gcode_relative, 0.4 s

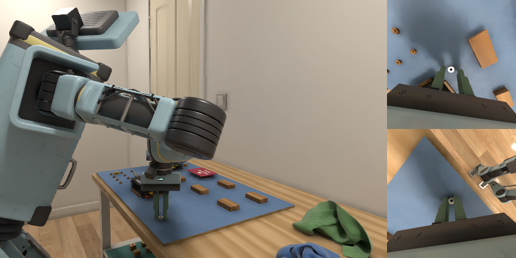R 299 -252 23, -6 -10 -99, -86 51 0, 13. L 442 54 33, 0 0 -100, 70 -71 0, 28. Base. Camera -22 -947 358, 52 85 -11, 85 -53 1

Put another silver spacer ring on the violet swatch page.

T1 G91 G1 X0.0 Y0.0 Z0.0 A0.0 B0.0 C0.0 S0.0
T2 G91 G1 X-1.0 Y0.1 Z-7.5 A0.0 B0.0 C0.0 S21.4
